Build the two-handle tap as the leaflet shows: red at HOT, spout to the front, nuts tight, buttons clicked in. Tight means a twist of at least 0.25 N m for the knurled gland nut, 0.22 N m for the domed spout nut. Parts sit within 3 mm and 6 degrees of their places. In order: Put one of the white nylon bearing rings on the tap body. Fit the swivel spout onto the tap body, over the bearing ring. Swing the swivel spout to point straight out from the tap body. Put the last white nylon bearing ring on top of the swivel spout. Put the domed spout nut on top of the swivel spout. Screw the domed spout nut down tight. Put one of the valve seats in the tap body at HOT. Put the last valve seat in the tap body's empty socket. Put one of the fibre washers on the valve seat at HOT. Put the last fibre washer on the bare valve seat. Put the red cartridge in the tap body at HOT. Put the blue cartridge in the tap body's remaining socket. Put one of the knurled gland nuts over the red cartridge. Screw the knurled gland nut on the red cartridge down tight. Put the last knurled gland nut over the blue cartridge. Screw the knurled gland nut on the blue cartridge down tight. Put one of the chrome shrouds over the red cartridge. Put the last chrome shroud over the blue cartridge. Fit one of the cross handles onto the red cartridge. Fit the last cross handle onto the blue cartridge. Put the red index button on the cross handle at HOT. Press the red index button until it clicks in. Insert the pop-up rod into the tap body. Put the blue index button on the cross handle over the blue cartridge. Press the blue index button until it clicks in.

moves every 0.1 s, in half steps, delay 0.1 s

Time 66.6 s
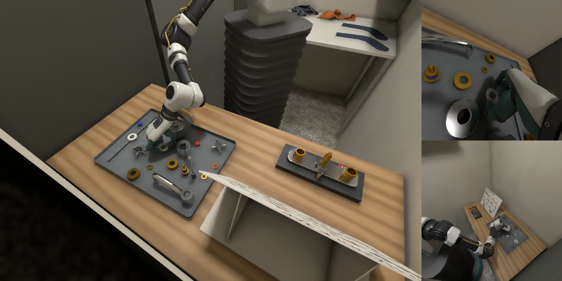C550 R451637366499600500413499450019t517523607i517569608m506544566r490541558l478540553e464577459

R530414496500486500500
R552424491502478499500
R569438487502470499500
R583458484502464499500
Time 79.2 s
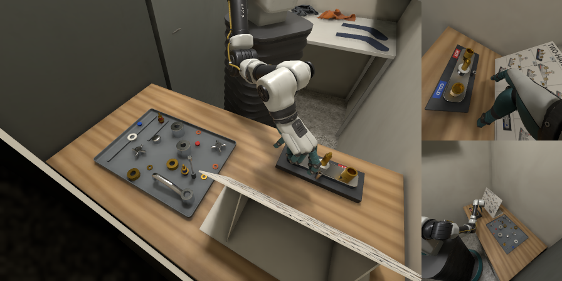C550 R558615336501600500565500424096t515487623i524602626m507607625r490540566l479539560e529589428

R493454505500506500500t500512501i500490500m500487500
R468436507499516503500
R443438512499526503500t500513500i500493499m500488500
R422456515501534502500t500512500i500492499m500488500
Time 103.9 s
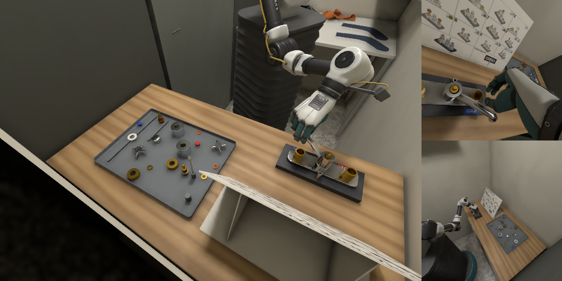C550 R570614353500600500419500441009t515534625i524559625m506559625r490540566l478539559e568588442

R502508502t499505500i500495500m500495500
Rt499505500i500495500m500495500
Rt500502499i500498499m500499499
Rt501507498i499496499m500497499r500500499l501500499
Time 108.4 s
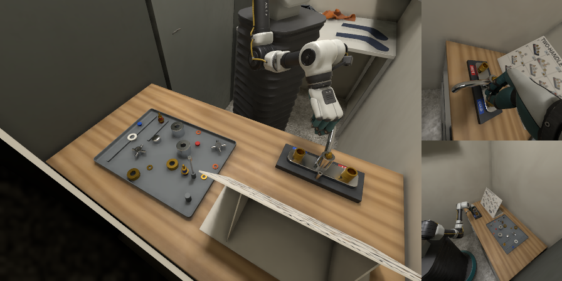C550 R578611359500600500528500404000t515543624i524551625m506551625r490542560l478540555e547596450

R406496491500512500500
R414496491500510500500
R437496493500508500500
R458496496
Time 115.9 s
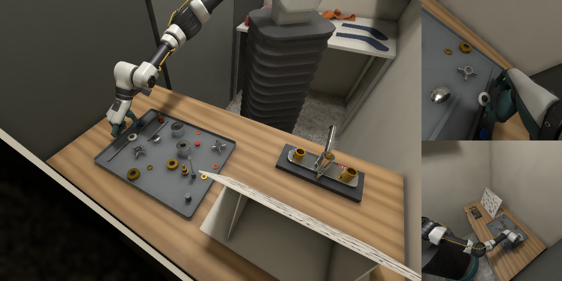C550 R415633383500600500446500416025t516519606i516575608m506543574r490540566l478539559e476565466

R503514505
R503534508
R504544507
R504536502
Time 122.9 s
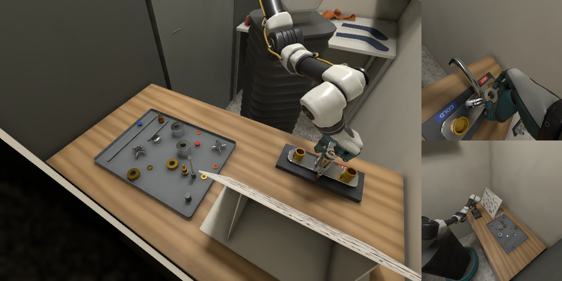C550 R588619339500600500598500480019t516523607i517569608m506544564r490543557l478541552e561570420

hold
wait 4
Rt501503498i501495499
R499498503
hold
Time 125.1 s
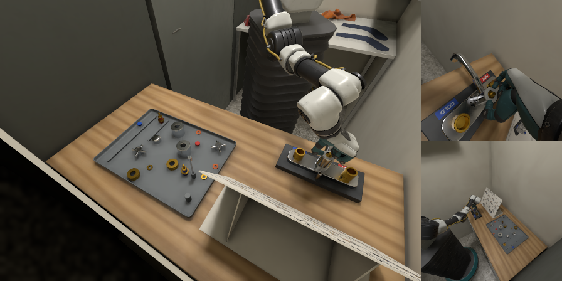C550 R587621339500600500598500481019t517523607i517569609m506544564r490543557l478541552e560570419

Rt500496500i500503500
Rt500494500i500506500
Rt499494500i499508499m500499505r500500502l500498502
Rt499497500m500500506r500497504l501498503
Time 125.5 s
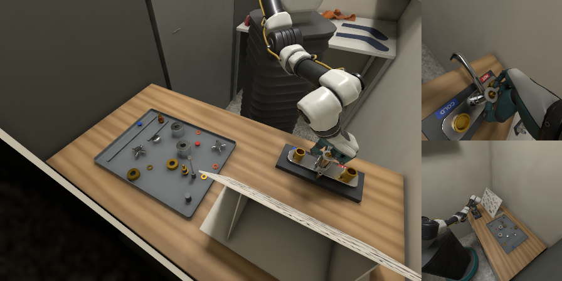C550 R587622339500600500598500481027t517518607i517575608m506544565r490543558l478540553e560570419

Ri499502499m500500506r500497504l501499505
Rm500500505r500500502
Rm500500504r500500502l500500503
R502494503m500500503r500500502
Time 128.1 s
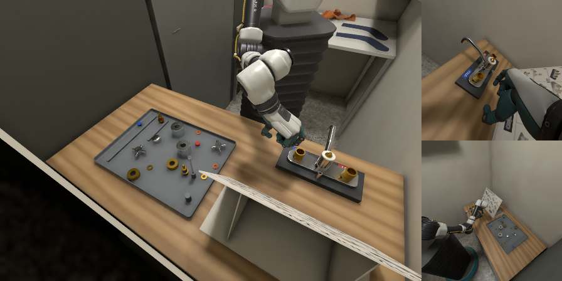C550 R550613349500600500589500455039t517511615i515586619m506544574r490540566l478539559e535586433

Rt499486502i501510500
Rt499493499
hold
hold
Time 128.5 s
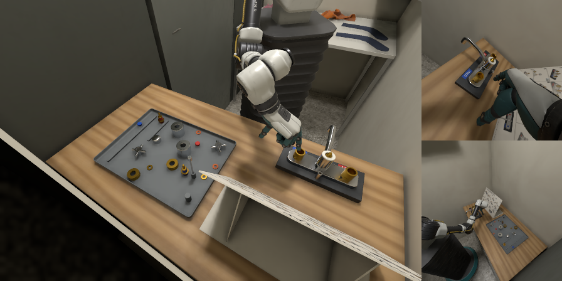C550 R550613349500600500589500455072t516488623i515605624m506544574r490540566l478539559e535586433

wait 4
R481498508500504500500t499502501i500496501
R459502514500510500500t499512502i500483502
R428506522500516500500i500483501
R407510530500520500500t500513501i500487500
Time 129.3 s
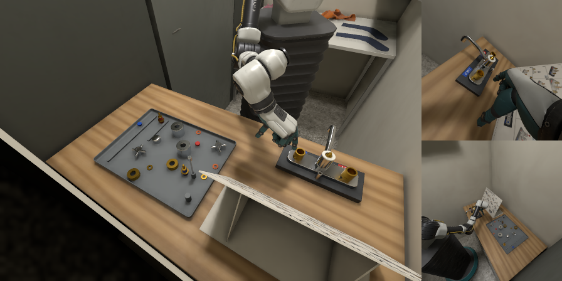C550 R546613350500600500588500452066t515490624i515599625m506544574r490540566l478539559e531587435

R392510533500522500500i500489500
R388512535500524500500i500494500
R388512535500524500500t500503498i500495500
R390512534500524500500t500508499i500495500
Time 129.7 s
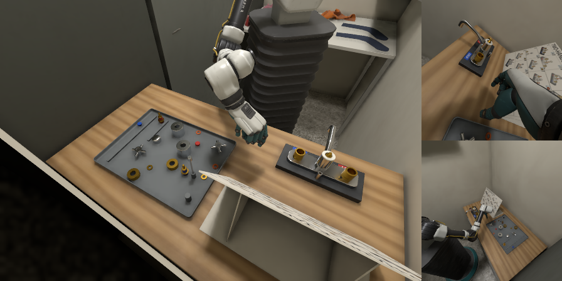C550 R525616356500600500580500440044t515504625i515582625m506544574r490540566l478539559e512587445

R389510532500524500500t500510500i500496500
R389510532500526500500t500501500i500498500
R387512533500526500500t500504500i500493499m500500499r500500499l500500499
R387512533498524501500t500503500i500499500m500500501r500499500l501500500
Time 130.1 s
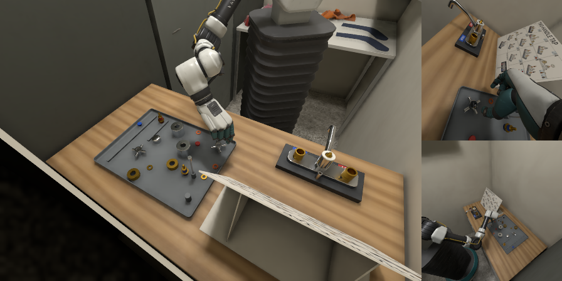C550 R502619362500600500568500427034t515512625i515578625m506544574r490540566l478539559e493580457

R385512534499524503500i500501500r500500501
R388510535501524502500t500501500i500501500m500500501r500500501
R390510534500524500500t500502500i500501500
R389510532500524500500
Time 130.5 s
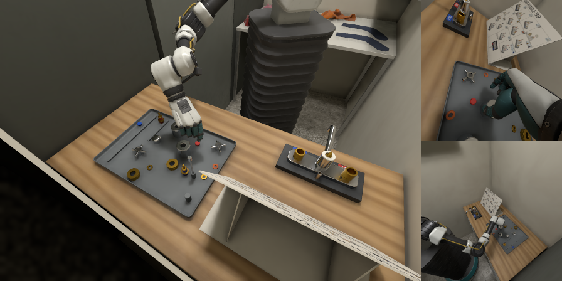C550 R479622369500600500554501416031t515514625i515577625m506544575r490540566l479539559e478569466

R387512533500526500500
R390512531500524500500
R393512531501524502500
R405512528501522502500
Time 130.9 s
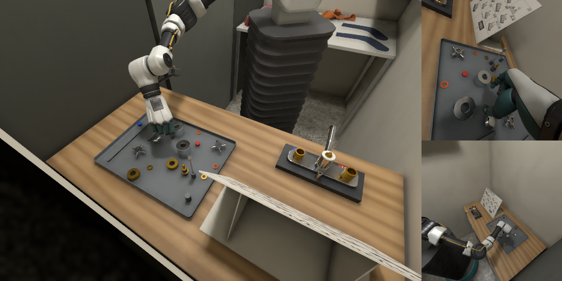C550 R455625376500600500539500408029t515516625i515577625m506544575r490540566l479539559e472559470

R439518520498514501500
R475522510498506501500
R498520504
R501512502
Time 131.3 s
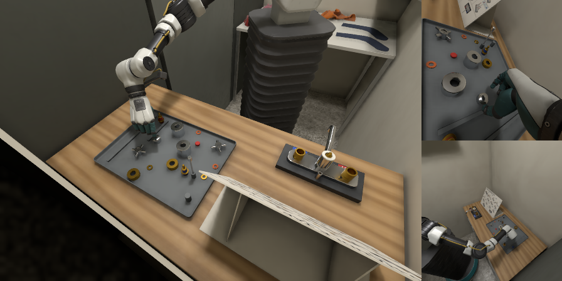C550 R441630380500600500529500404029t515516625i515577625m506544575r490540566l479539559e473560468

hold
hold
hold
hold
hold
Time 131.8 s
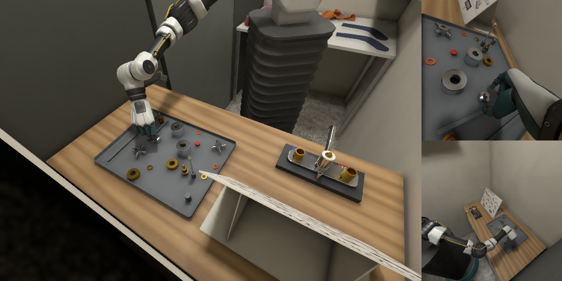C550 R441631380500600500529500404029t515516625i515577625m506544575r490540566l479539559e473561467

hold
hold
R506496501
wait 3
R504512499500504500500
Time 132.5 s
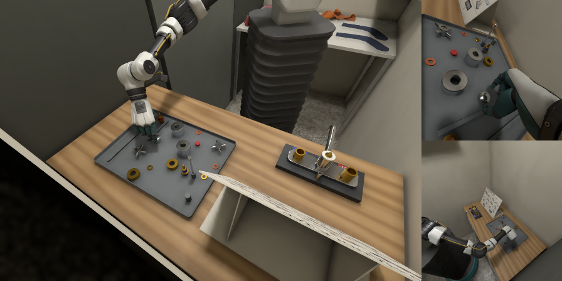C550 R441631379500600500529500404029t515516625i515577625m506544575r490540566l479539559e473561467

R503528498500508500500
R503536498500508500500
R503532501
R504518502
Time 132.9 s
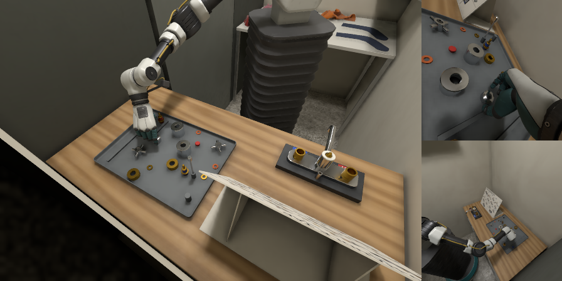C550 R441637379500600500525500403029t515516625i515577625m506544575r490540566l479539559e476565466

R504504502
hold
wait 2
Rt500505500i500496500
hold
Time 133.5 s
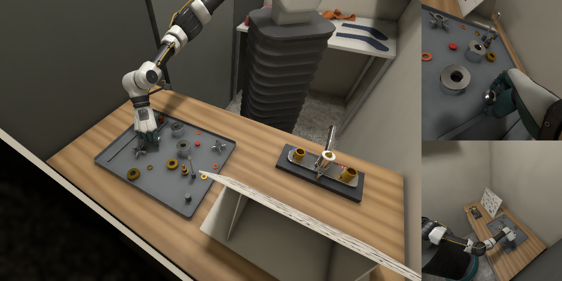C550 R441639379500600500525500403029t515516625i515577625m506544575r490540566l479539559e477566464

Rt500505500i500496500
Rt500504500i500496500
Rt500504500i500496500
Rt500505500i500496500
Rt500505500i500496500
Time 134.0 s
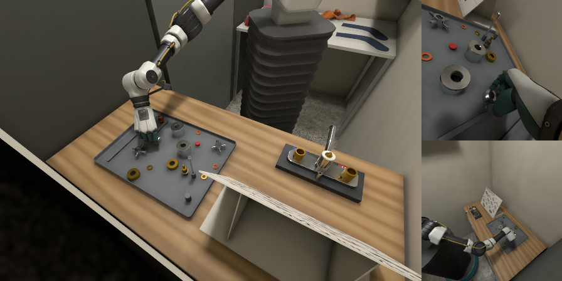C550 R441639379500600500525500403020t515522625i515571625m506544575r490540566l479539559e477566464

Rt500501500i499500500
Rt500504499i500496499m500500499r500500499
Rt500509498i501491498m500500497r500500497l500500498
Rt501512497i502488497
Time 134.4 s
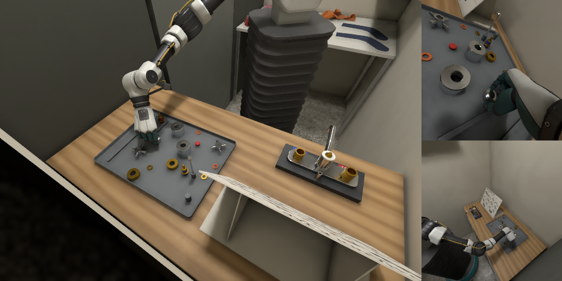C550 R441639379500600500525500403018t515524625i515570625m506544574r490540566l479539559e477566464

Rm500500497r500500497l500500497
Rt501512497m500500497r500500497
Rm500500497r500500497l501501498
R504484502i501489498m500500497r500500497l501501498
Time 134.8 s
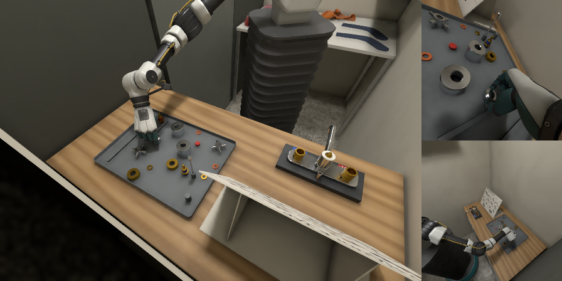C550 R441639379500600500525500403016t515526624i516569625m506544570r490540562l479539556e477566464

R503466501m500500497r500500497l500501498
R501442502
R502426503i501488497m500500497r500501497l500500498
R504414502
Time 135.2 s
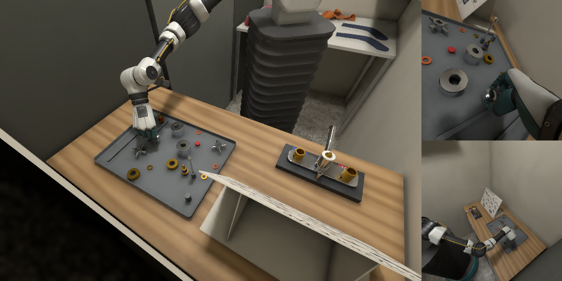C550 R441634379500600500525500403015t515526624i516569625m506544567r490540559l479541554e475563467

R507414500m500500497l500501498
R521414495500496500500
R540418487500490500500m500501498r499501499l500501499
R563430479500484500500
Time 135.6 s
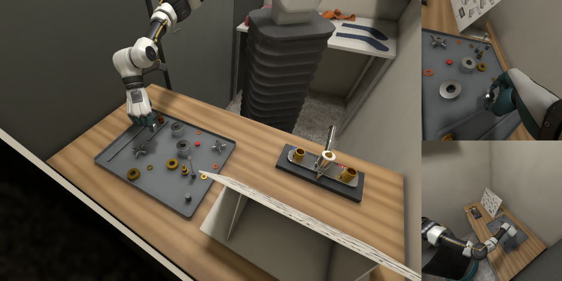C550 R443618378500600500525500403015t515526624i515569625m506544564r490541557l478541552e467549472

R583450473500478500500
R598472467500474500500r500502499
R607486461500472500500
R610494459500470500500
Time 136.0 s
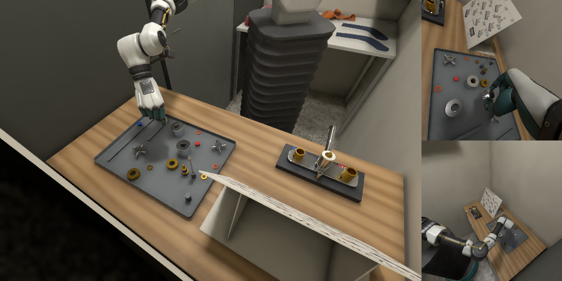C550 R460607372499600500541500409016t515526624i515569625m506545563r490543556l478542551e468551469

R612496458500470500500
R610498459500470500500
R613496460499470498500
R611496461500470500500
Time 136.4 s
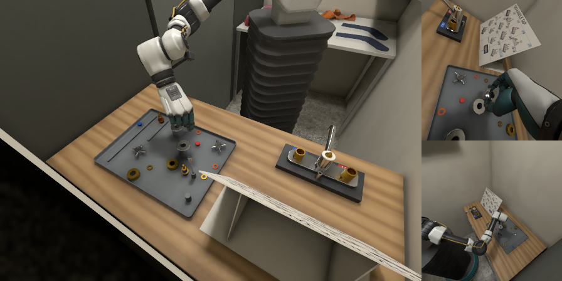C550 R480607364499600500557500418016t515526624i515569625m506545563r490543556l478542551e477565461

R611496461500470500500
R610496459500470500500
R610496459500470500500
R607496461500472500500
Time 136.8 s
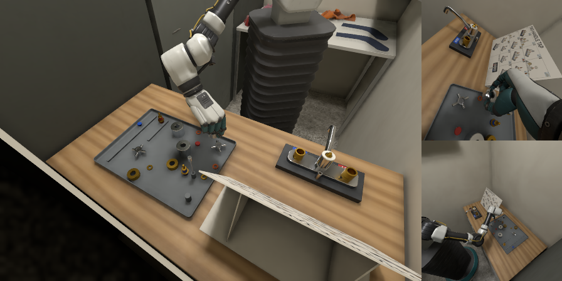C550 R502607356500600500573500432016t515526624i515569625m506545563r490543556l478542551e495576447

R603496464500472500500
R588496469500476500500t502511497
R566496479500482500500
R538496489500490500500
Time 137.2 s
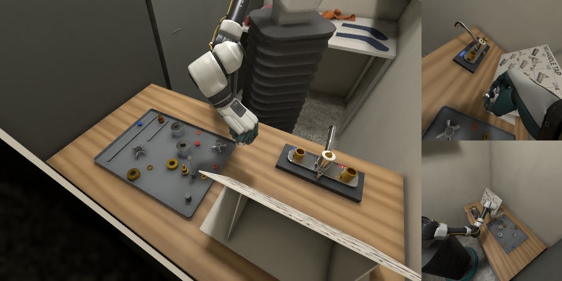C550 R522607348500600500585500447016t515526624i515569625m506545563r490543556l478542551e513579433

hold
R504496502
hold
hold
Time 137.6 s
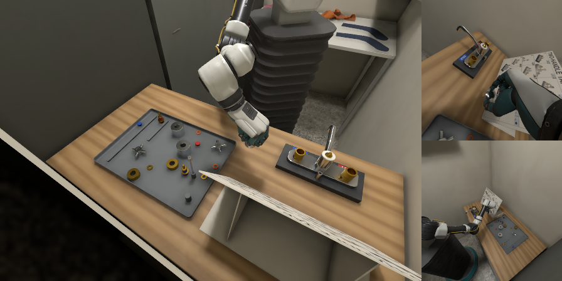C550 R527607346500600500587500451016t515526624i515569625m506545563r490543556l478542551e518579431

hold
hold
B499499505
B496496518
B491492536
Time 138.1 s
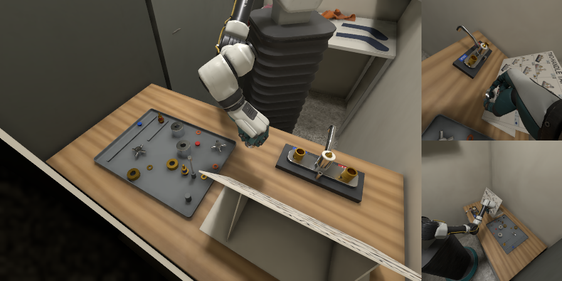C550 R527607346500600500588500452016t515526624i515569625m506545563r490543556l478542551e518579431

B487488551
B485485560
B485485562
B487487555
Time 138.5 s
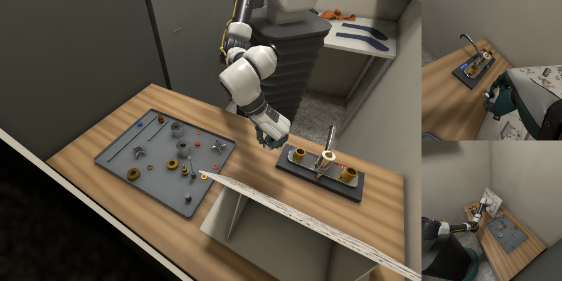C550 R542607343500600500593500464016t515526624i515569625m506545563r490543556l478542551e521579426

B490491541
B495495522
hold
hold
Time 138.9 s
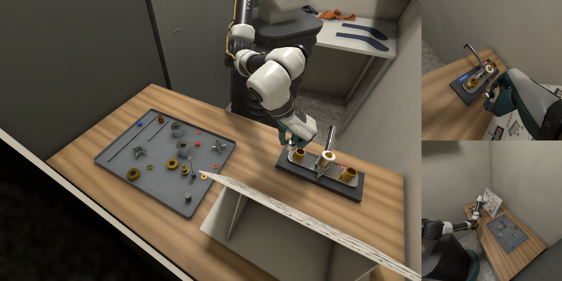C550 R557607343500600500597500476016t515526624i515569625m506545563r490543556l478542551e526579421

hold
hold
hold
hold
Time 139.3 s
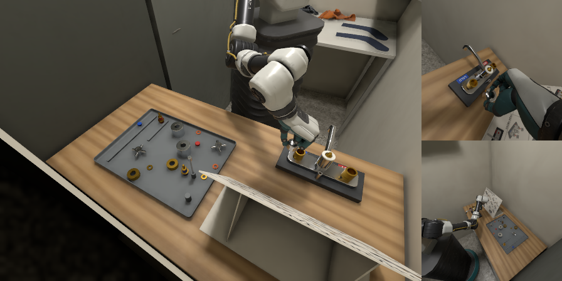C550 R557607342500600500597500476016t515526624i515569625m506545563r490543556l478542551e526579421

hold
hold
R505496502
R515496501500498500500
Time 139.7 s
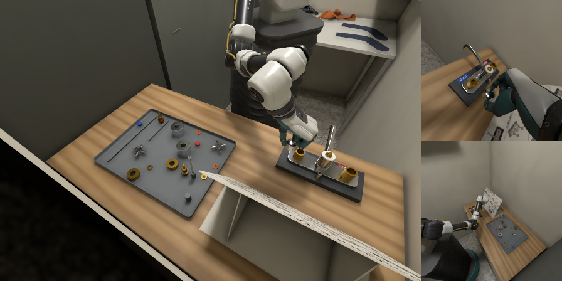C550 R557607342500600500597500476016t515526624i515569625m506545563r490543556l478542551e526579421

R532496500500496500500
R556494498500492500500
R577494497500490500500
R590496497498488501500
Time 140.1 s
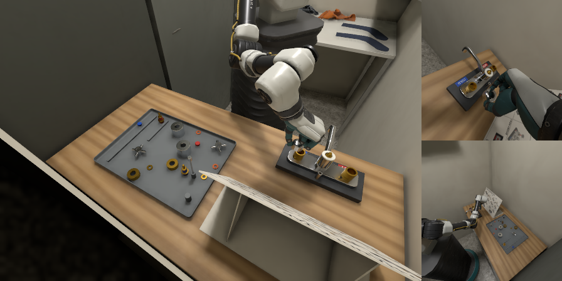C550 R564607341500600500598500479016t515526624i515569625m506545563r490543556l478542551e535577419

R595496495498488501500
R589496495498488501500
R577498497500490500500
R549508500500492500500
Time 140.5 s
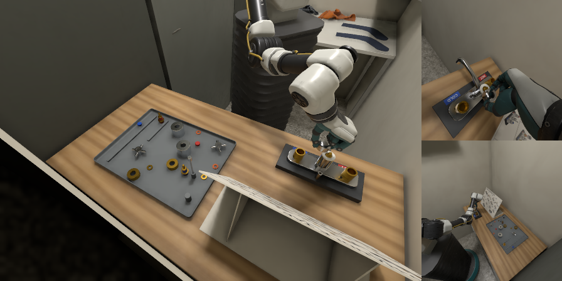C550 R581607340500600500599500487016t515526624i515569625m506545563r490543556l478542551e546574417

R522514501
R503512503
R501506502
hold
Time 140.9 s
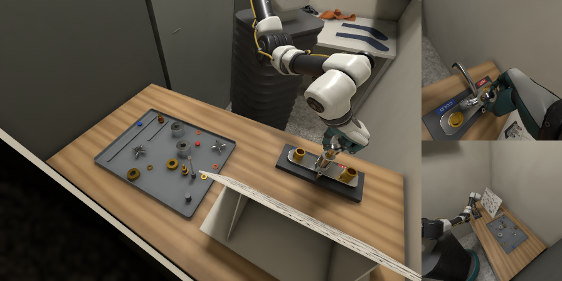C550 R587610339500600500600501490016t515526624i515569625m506545563r490543556l478542551e551572416

R503498503
hold
hold
Rt501511498
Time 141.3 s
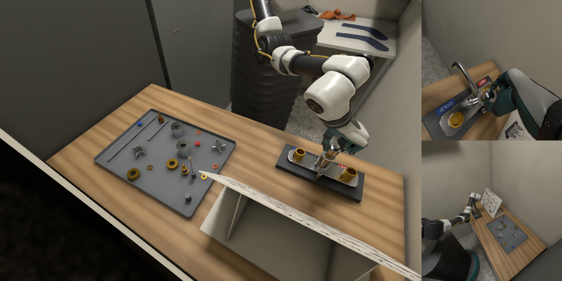C550 R587611339500600500600500490016t515526624i515569625m506545563r490543556l478542551e551572416

hold
hold
hold
hold
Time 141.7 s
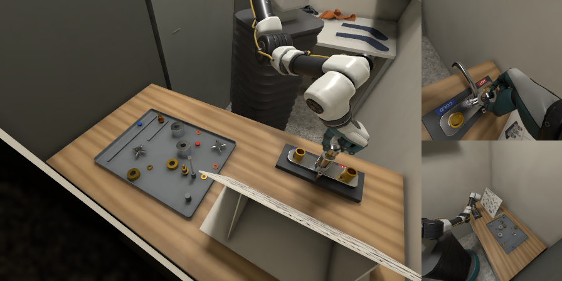C550 R587611339500600500600500490016t515525624i515569625m506545563r490543556l478542551e551572416

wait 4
R499496504
hold
hold
R501496502
hold
hold
R501498504
R501502504
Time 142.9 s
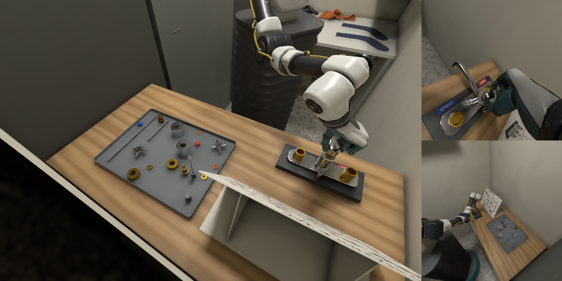C550 R587611339500600500600500490016t515525624i515569625m506545563r490543556l478542551e551572416

R501506502499502498500
R501506502
R499508503
R501506504
